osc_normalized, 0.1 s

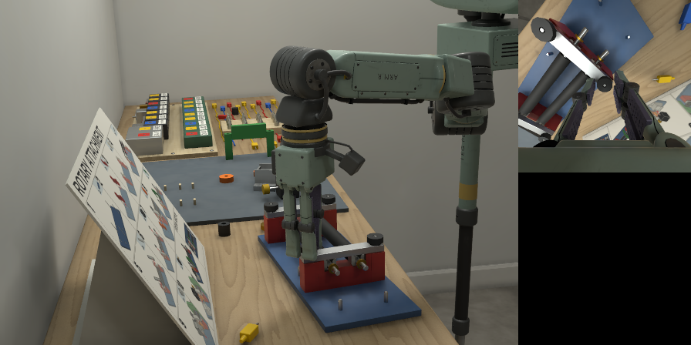R 732 426 88, 0 0 -100, 73 68 0, 31. Base. Camera 1058 1336 483, -26 -92 -29, -96 29 -5

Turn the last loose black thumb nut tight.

[0.000, 0.000, 0.000, 0.001, 0.000, 0.330, 0.49, 0.000, 0.000, 0.000]
